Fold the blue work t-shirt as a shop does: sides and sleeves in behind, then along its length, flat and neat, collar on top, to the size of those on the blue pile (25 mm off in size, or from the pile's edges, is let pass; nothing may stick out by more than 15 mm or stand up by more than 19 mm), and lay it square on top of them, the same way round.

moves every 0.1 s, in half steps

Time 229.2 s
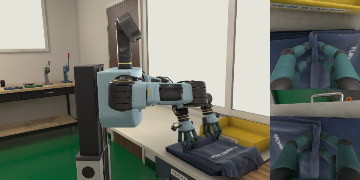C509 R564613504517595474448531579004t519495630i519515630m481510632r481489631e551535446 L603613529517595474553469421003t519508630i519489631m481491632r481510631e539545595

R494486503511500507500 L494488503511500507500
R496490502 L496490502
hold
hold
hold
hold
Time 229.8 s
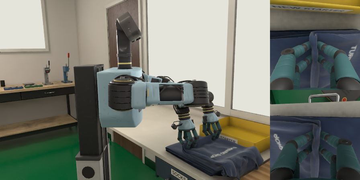C509 R563612504514596478447526581003t519495630i519515630m481510632r481490631e551534444 L602612529514597478553474419003t519508630i519489631m481491632r481510631e540545594

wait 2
B499501500
B498502500
B496504500
B495506500
B493508500
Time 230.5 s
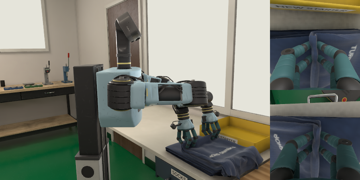C509 R562612506514596478447526581003t519495630i519515630m481510632r481490631e550534446 L601612531514597478553474419003t519508630i519489631m481491632r481510631e539545595

B492509500
B491510500
B491510500
B490511500
B489512500
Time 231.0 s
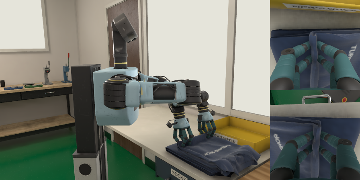C509 R558612511514596478447526581003t519495630i519515630m481510632r481490631e546534451 L597612536514597478553474419003t519508630i519489631m481491632r481510631e535545601

B488513500
L496498500 B489512500
B489512500
B490511500
B490511499
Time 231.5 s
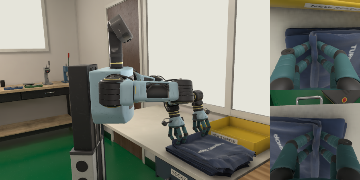C509 R553612518514596478447527581003t519495630i519515630m481510632r481490631e541534458 L592612543514597478553474419003t519508630i519489631m481491632r481510631e530545607

B491510500
B492508500
B494507500
B495505500
B496504500
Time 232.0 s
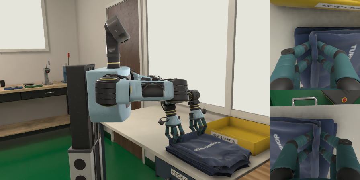C509 R549612522514596478447527581003t519495630i519515630m481510632r481490631e537534462 L588612548514597478553474419003t519508630i519489631m481491632r481510631e526545612

hold
hold
hold
hold
hold
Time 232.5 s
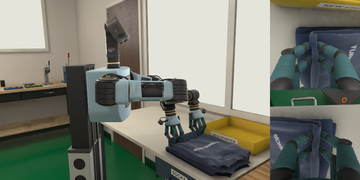C509 R549612523514596478447526581003t519495630i519515630m481510632r481490631e537534462 L588612548514597478553474419003t519508630i519489631m481491632r481510631e526545612

R496498500t500510495i500484493m500478489r500520490 L496498500t500489494i500520489m500520488r500480489
R494498503502500500500t500492500i500500499m500499497r500500497 L494498503t500506500i500501498m500500497r500500498
R494498503t500472502i500520502m500523500r500477501 L494498505t500527501i500478500m500476500r500523500
R494500505t500467501i500527501m500532499r500469500 L494498505t500531501i500469500m500468500r500532500
R494500505t500468500i500527501m500533499r500468500 L494500505t500529499i500469500m500467499r500533499
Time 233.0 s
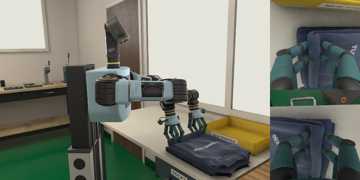C509 R548612523514597478447526581039t519473632i519528631m481525632r481474632e537534463 L587612549514597478553474419038t519529632i519474631m481475632r481525632e525544613

R495500507t500484499i500515500m500518499r500482499 L492500505t500514499i500483499m500482499r500518499
R493500507t500494499r500493499 L493500507t500505500i500493500r500507500
R493500507m500501500r500499500 L493500507m500499500
R493502507r500501500 L493500509
R493502507 L493500509r500499500
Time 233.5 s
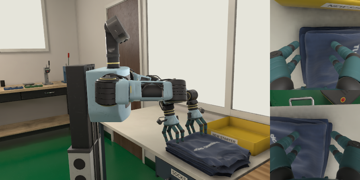C509 R547612525514597478447526581069t519457631i519542631m481542631r481457631e536535464 L586612550514597478553474419069t519543631i519457631m481457631r481543631e524544614

R493500507 L493500509
R493500509 L493498507
R493498509 L493498507
R493500509 L493498507
R491498509 L493498509502500500500
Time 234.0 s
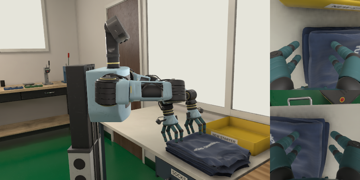C509 R546612527514597478447526581069t519458631i519542631m481542631r481458631e536535466 L585612552514597478553474419069t519543631i519457631m481457631r481542631e522544615

R491498509 L491498509
R491498509 L491498509
R491498509 L491498509
R491498507502500502500 L491496509
R491496507 L493496509502500502500
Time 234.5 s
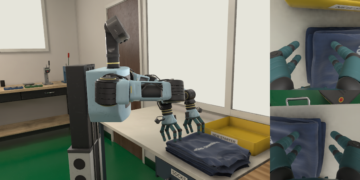C509 R545612529514597479447526581069t519458631i519542631m481542631r481458631e535535468 L584612554514597479553475419069t519543631i519457631m481457631r481542631e521543617

R493496507 L493496507
R492494505 L494494505
R494492505502500502500 L494492505502500502500
R494486503504500502500 L494486505504500502500
R496480502506500503500 L494478503506500503500
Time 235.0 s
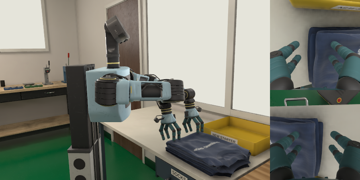C509 R544611531513597480447524581069t519458631i519542631m481542631r481458631e535535468 L583611556513597480554476419069t519543631i519457631m481457631r481542631e520543617

R496472500508500503500 L494470501506500503500
R496466500509500505500 L496464500509500505500
R496464500509500505500 L496464500509500505500
R498472500 L498472498
L498484498
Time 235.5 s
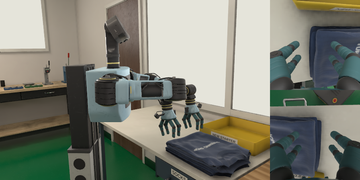C509 R544605531510598485446518582069t519458631i519542631m481542631r481458631e536533465 L583605556510598485554482418069t519543631i519457631m481457631r481542631e522541617

R498492498
hold
hold
hold
R499480494502498502500t500488500i500512500m500512500r500488500 L500482500502500502500t500512500i500488500m500488500r500513500
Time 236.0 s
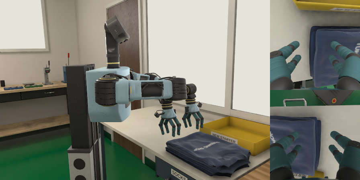C509 R544604531510598486446517582069t519457631i519543631m481543631r481458631e536533465 L583604556510598486554483418070t519543631i519457631m481457631r481542631e522541616

R501460490504498504500t500477500i500524500m500524500r500476500 L500466502t500523500i500477500m500477501r500524500
R502446482506498503500m500522500 L502452504504500504500m500478500
R502442474506500503500 L500450504506500503500i500486499
R503446466507500505500t500496500 L503452506506500503500t500504499
R506450459507500505500 L503454506506500503500
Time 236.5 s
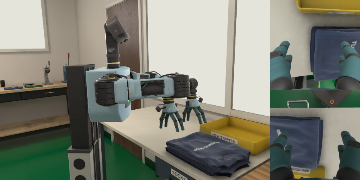C509 R544594527507599490445512583112t519434631i519566631m481566631r481434631e538528458 L583595558508599489555486417112t519566631i519435631m481434631r481566631e523538616

R509456449507500505500 L503458506504500504500
R512462437 L503460506504500504500
R515464418504500504500 L503462506504500504500
R517466400504500504500 L503464506506500503500
R521470382 L503466506506500503500
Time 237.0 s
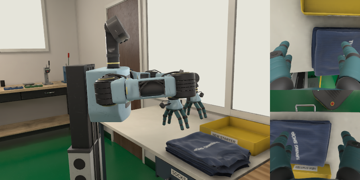C509 R547586513504600494444507583112t519434631i519566631m481566631r481434631e539525442 L584588559505600492555490417112t519566631i519435631m481434631r481566631e524536615

R524472369502500504500 L503468506
R526474361502500504500 L503468506504500504500
R525476359502500504500 L503470506504500504500
R524482363 L501472508504500504500
R524486369502502502500 L503472508504500502500
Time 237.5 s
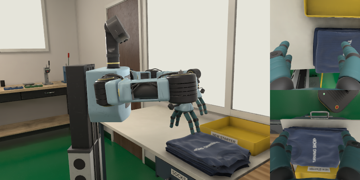C509 R553582486503600497444504583112t519434631i519566631m481566631r481434631e532523416 L585582561503600495555494417112t519566631i519435631m481434631r481566631e526534614

R521490378502502502500 L503472508506500501500
R520492386 L503474508
R518494390500500504500 L503476508504500504500
R519494394500500504500 L503478508504500504500
R517494398 L503480508
